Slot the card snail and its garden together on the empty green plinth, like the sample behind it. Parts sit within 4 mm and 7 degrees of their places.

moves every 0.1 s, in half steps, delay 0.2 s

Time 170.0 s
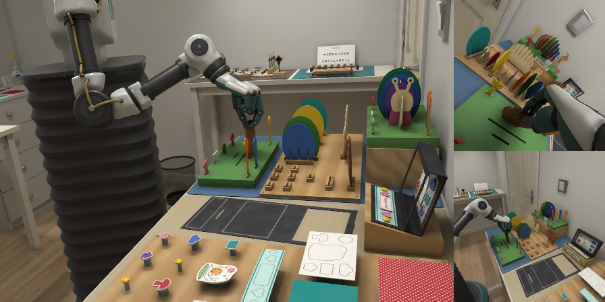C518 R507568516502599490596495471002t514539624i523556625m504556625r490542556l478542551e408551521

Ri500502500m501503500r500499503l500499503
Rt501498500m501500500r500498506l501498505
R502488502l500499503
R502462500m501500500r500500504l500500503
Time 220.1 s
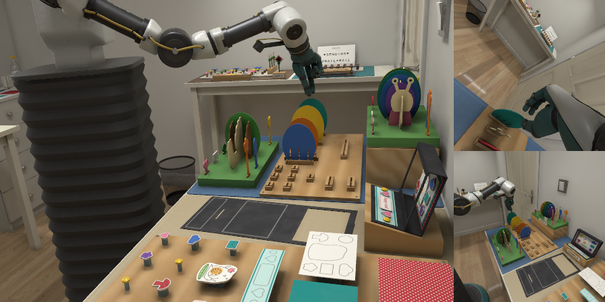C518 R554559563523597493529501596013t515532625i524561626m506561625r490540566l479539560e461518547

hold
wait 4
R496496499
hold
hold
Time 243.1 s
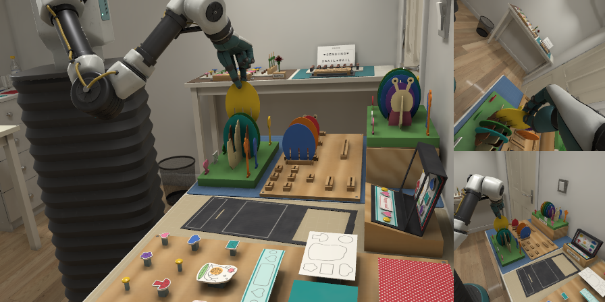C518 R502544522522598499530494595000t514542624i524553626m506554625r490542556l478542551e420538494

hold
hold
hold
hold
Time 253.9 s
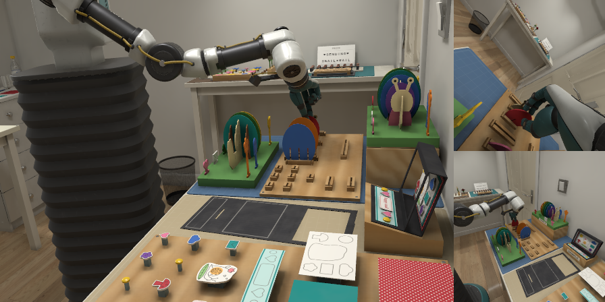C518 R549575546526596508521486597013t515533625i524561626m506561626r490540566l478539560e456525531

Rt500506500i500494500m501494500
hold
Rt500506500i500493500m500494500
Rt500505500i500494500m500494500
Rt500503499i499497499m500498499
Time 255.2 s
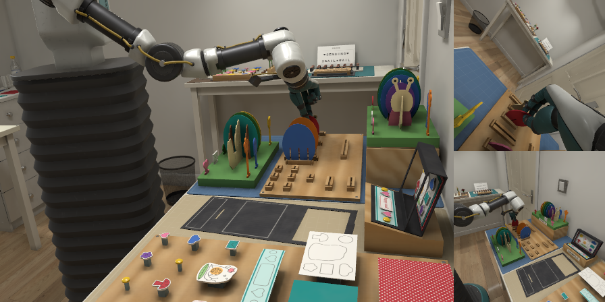C518 R549573546526596508521486597000t515541624i524554625m506553625r490540561l479539555e456525531

R473398493
R450400485500502500500r500501498l500501498
R427416477
R406440469498502502500
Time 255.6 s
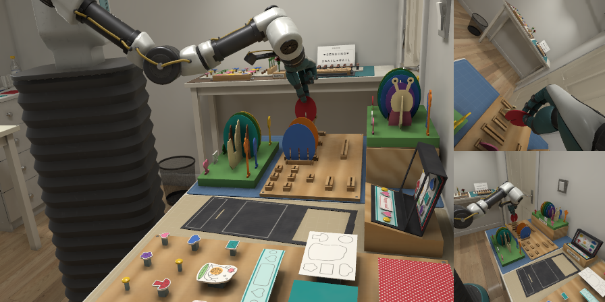C518 R544555544527596508521486597000t515541624i524554625m506553625r490541558l479539553e453528529

R394462465498504502500t501516494r499501499l500501499
R387482462
R389490462500504500500
R393492463t502517493r500502499l500501499
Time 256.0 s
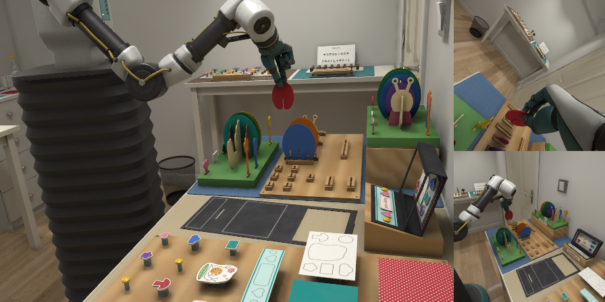C518 R526547538527596506524487596000t515541624i524553625m506553625r490542556l478541551e440538520

R408494469500502502500
R432502480500502502500
R459508491
R480508498
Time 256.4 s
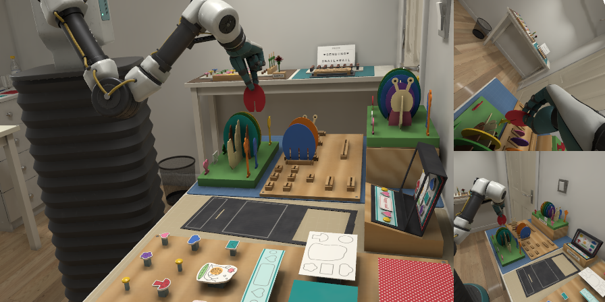C518 R508546531527596505526488596000t515541624i524553625m506553625r490543556l478542551e424542505

R492504501
hold
hold
hold
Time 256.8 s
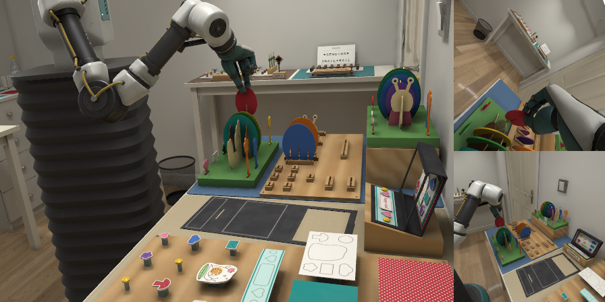C518 R505548531527596505526488596000t515541624i524553625m506553625r490543556l478542551e420543503

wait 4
R501498504
hold
hold
R500498502498500500500
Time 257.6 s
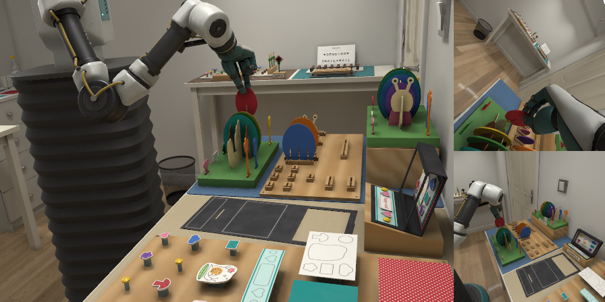C518 R505548531527596505526487596000t515541624i524553625m506553625r490543556l478542551e421543503

hold
hold
R498496502498498502500
R496500499495496503500
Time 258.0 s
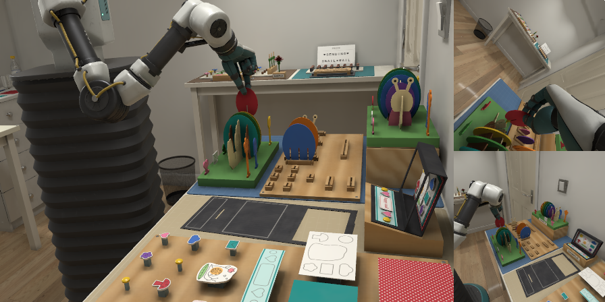C518 R505548531527596505526488596000t515541624i524553625m506553625r490543556l478542551e421543504

R496512499495496503500
R498528502
R498536502
R498536502
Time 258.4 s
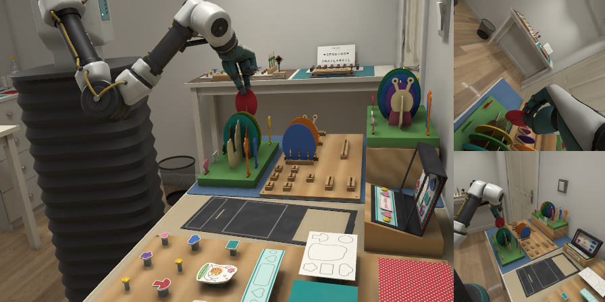C518 R505550530525597503524491597000t515541624i524553625m506553625r490543556l478542551e421543505

R498522502
R500514502
hold
hold
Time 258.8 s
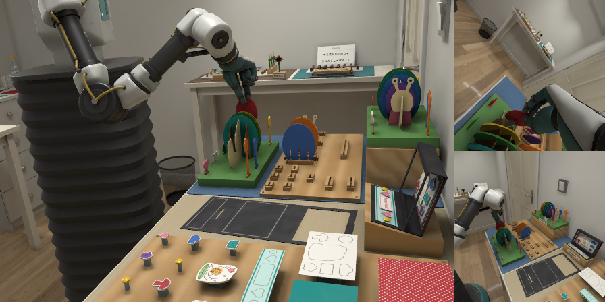C518 R505555530525597503524491597000t515541624i524553625m506553625r490543556l478542551e419545506

hold
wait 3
R499500504498500502500
R499504506
R499508506
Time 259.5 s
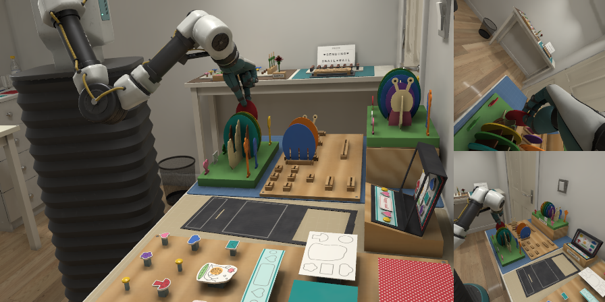C518 R505556530525597503524491597000t515541624i524553625m506553625r490543556l478542551e419545507

R499512504
R500512502
R500512500
R500512500
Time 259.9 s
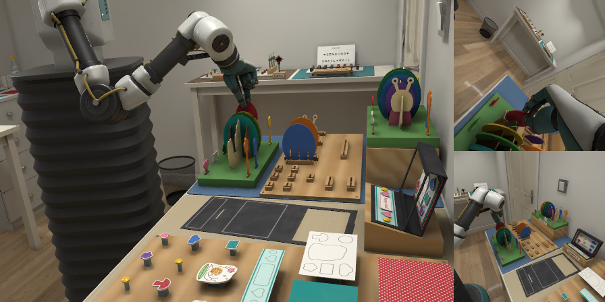C518 R505558531525597502524492597000t515541624i524553625m506553625r490543556l478542551e419546508

R500512502t501516493
R500512502
R500512502
R500512502
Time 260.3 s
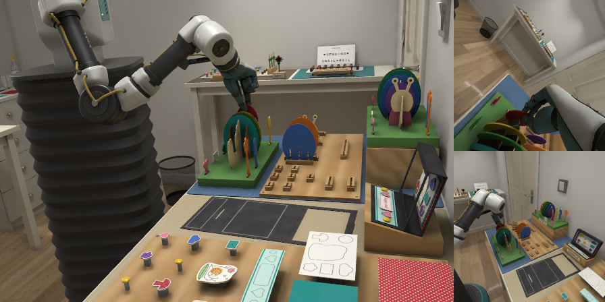C518 R505560531525597502524492597000t515541624i524553625m506553625r490543556l478542551e418546509

R500510502
hold
hold
hold
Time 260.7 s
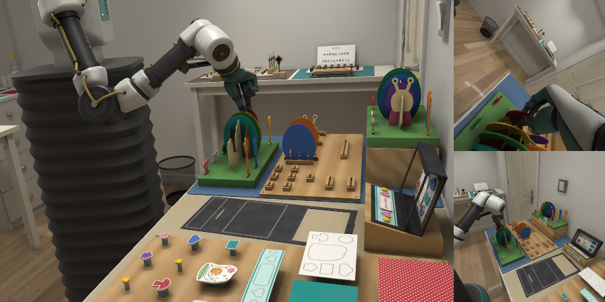C518 R505562530525597502524492597000t515541624i524553625m506553625r490543556l478542551e417546509

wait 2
Rt500508497i499495498m500496498
Rt501500500i500499500m500499500
Rt500498500i500502500m500502500
Rt500496500i500504500m500504500
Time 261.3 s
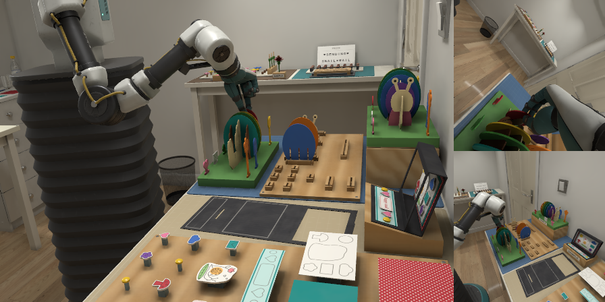C518 R505563531525597502524492597000t515540624i524554625m506553625r490543556l478542551e417546509

Rt500495500i500506500m500507500r500499502l500499501
Rt500493500i500506500r500496504l501498505
Rt500492501i500503500r500499505l501499504
Rt500492502r500499503l501498504
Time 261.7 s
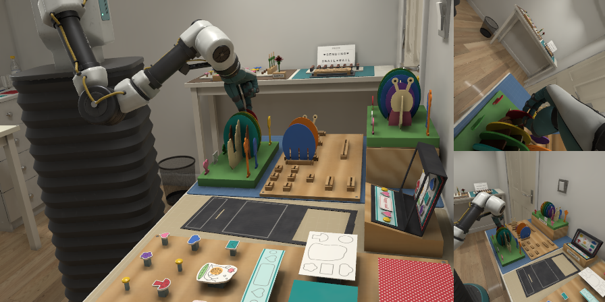C518 R505563531525597502524492597008t515537623i524560625m506560625r490541558l478540552e417546509

R500488502t500492502r500501504l500499504
R502472502t500492502l500499504
R505458509495502503500r500501503
R511456520490506508500t500502500r500500502
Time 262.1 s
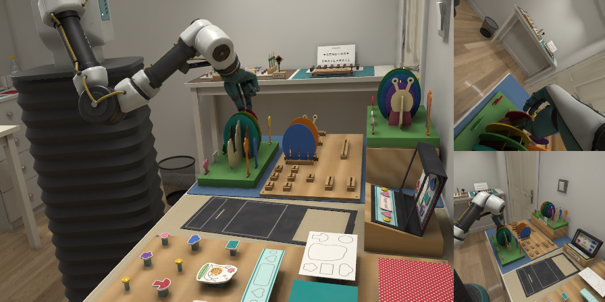C518 R505561531524597502524492597016t515530625i524561625m506561625r490541563l478539558e418546509

R514470527488508510500t500504500
R508494522491506506500t500504500r500499501
R502508513495504503500r500499501
R499510504
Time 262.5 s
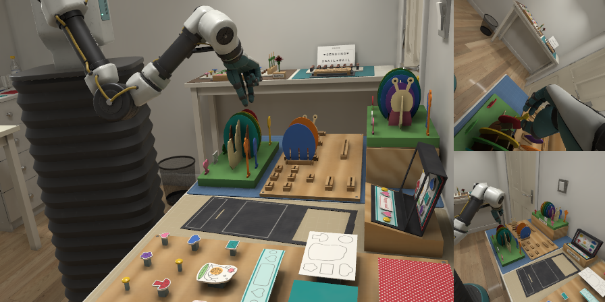C518 R507556534520598495528499596014t515532625i524560625m506561625r490541565l478539559e425546519

hold
R498500500498500500500
hold
hold
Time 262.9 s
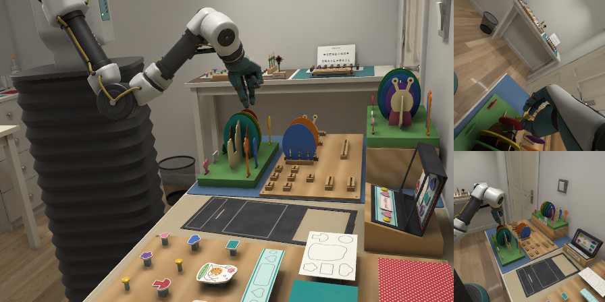C518 R507557534519598495529500596013t515532625i524560625m506561625r490540566l478539559e425546520

R499496504
hold
hold
hold
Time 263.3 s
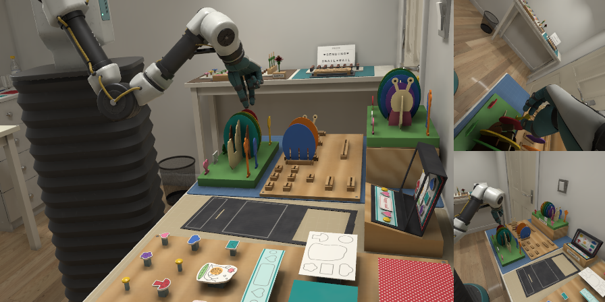C518 R507557534519598494529500596013t515532625i524560625m506561625r490540566l478539559e425546521

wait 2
R499500504
R499504504
R499508504
R498508502t500501499
R498508502
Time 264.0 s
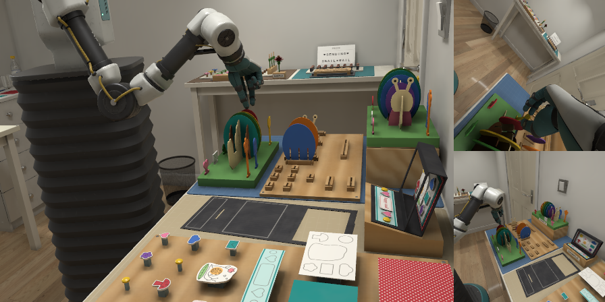C518 R507558534519598494529500596013t515532625i524560625m506561625r490540566l478539559e425547521

R500510502
R499510504
R499512504
R499512504
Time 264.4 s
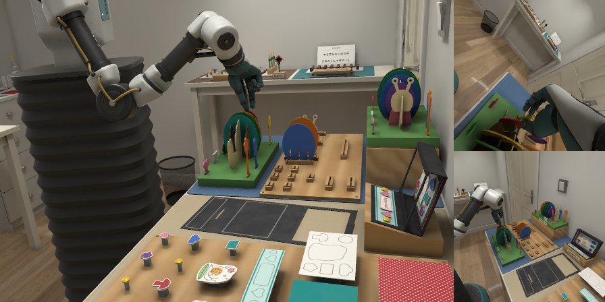C518 R507560534519598494529500596013t515533624i524560625m506561625r490540566l478539559e424547521

R500512502
R500510502
R499510504
R499510504t501500501
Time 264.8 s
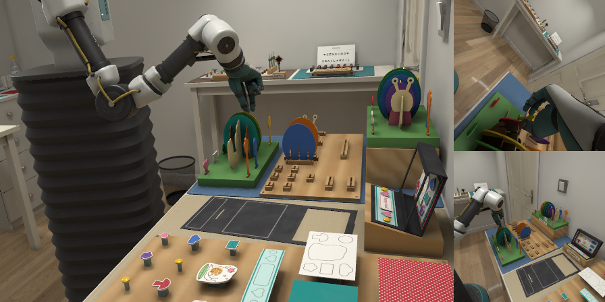C518 R507562534519598494529500596013t515533624i524560625m506561625r490540566l478539559e423547522

hold
hold
hold
hold
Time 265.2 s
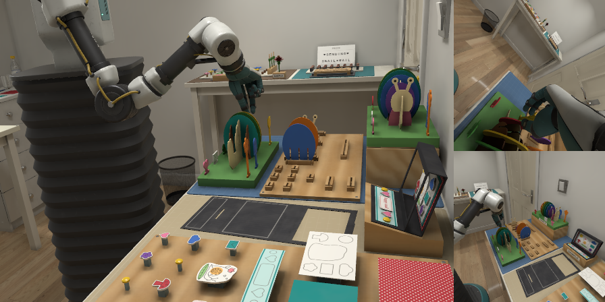C518 R507563534519598494529500596013t515533625i524560625m506561625r490540566l478539559e423548522

hold
R499494504
R501486504
R501480504
R504476501
R518482491500500498500
R540490479501500496500
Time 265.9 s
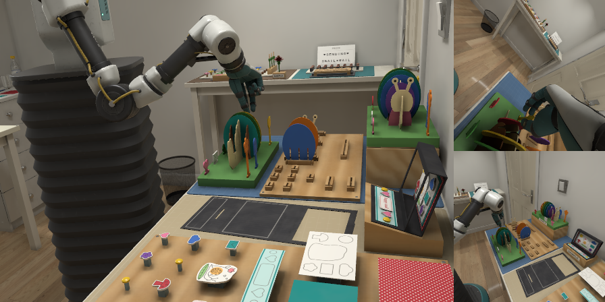C518 R507561535519598494529500596013t515533625i524560625m506561625r490540566l478539559e424547522

R563498466503500496500
R581500457505500495500
R588500453505500495500
R588500453505500493500
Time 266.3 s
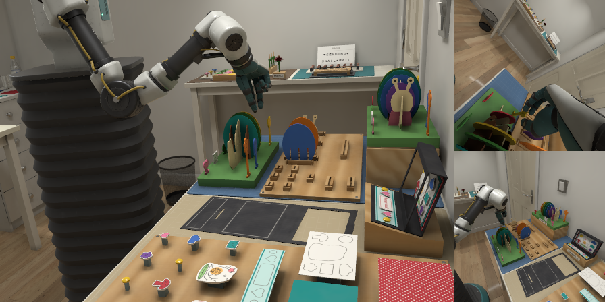C518 R516560530521598495529499596013t515533625i524560625m506561625r490540566l478539559e432542517

R581498457503500492500
R569498465503500494500
R552496473503500496500
R536496480503500496500
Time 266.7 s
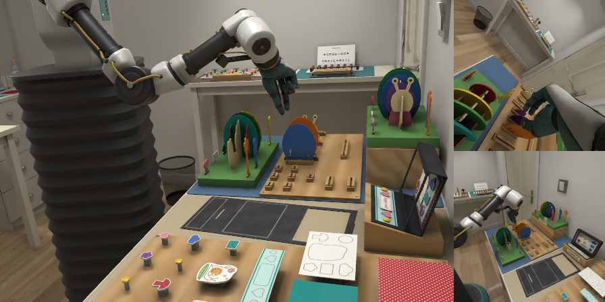C518 R533561521524597499529494596013t515533625i524560625m506561625r490540566l478539559e444533513

R520496489501500496500
R509496497
hold
hold
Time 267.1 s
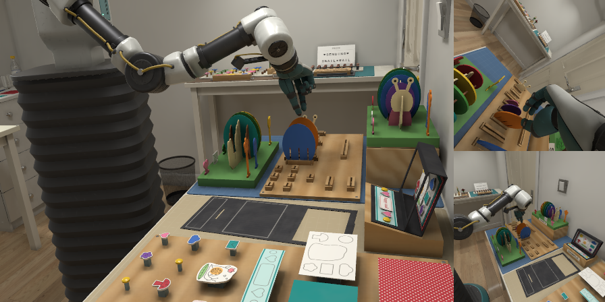C518 R540561517526597500528492596013t515533625i524560625m506561625r490540566l478539559e448529512

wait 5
R496496501
hold
hold
hold
R498512502
R496526499
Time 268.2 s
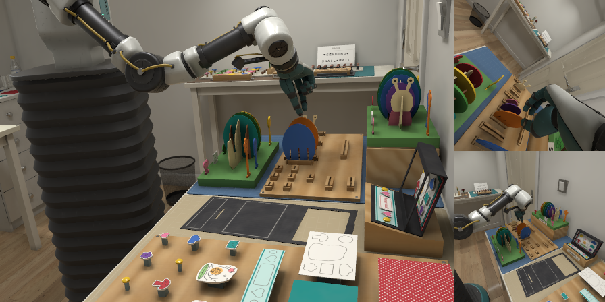C518 R540561517526597500528492596013t515533625i524560625m506561625r490540566l478539559e448529512

R496534499
R498528500
R498518502
hold
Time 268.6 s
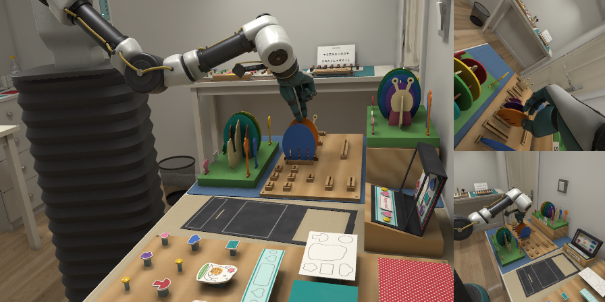C518 R540567516526597500528492596013t515533625i524560625m506561625r490540566l478539559e447530512

hold
hold
Rt500506500i500495500m500495500
hold
Rt499507500i500495500m500495500
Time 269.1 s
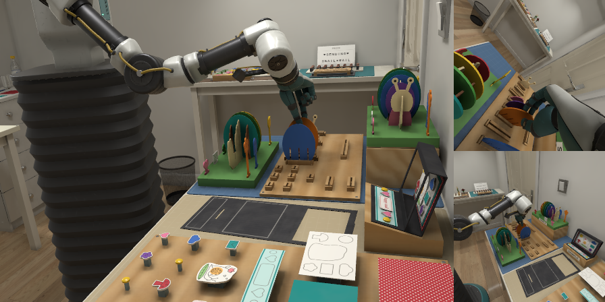C518 R540568516526597500528492596010t516534625i524559625m506560626r490540566l478539559e447530512

Rt500506500i500495500m500495500
Ri500495500m500495500
Rt500506498i499498499m500498499
Rt501514494i498496497m500496496r500500498l501501498
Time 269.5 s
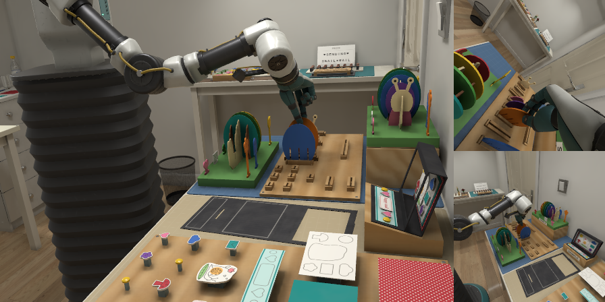C518 R540568516526597500528492596000t515539626i524554626m506554626r490540566l478539559e447530512

Rt502521491i498493496m500493495r500500497
Ri498491496r500500497l501501497
Rt502518493m499491496r500500497
R497480504r500500497l500500498
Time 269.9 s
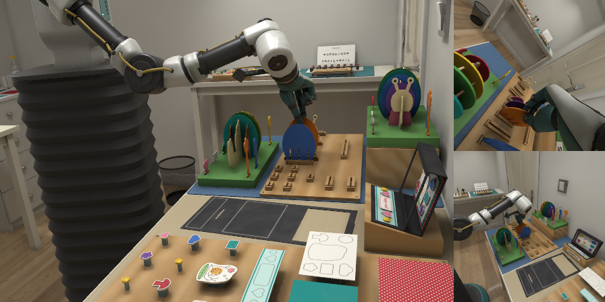C518 R540568516526597500528492596000t515542624i524555625m507555625r490540563l479540557e447530512

R497452504r500500497l500500498
R487422506r500500497l500500498
R467404513
R440404520r500501497l500501498
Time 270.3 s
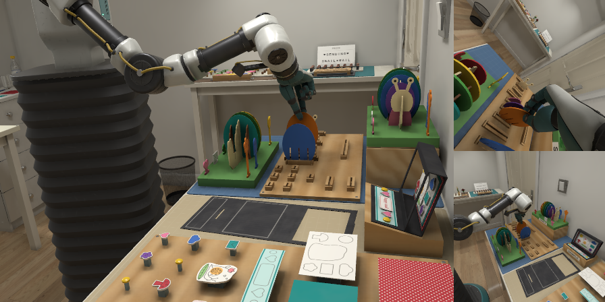C518 R539561516526597500528492596000t515542624i524555625m506554625r490540559l479540554e447529512

R414416525500498500500
R397432529
R391440530500498502500r499501499l500501499
R395442530
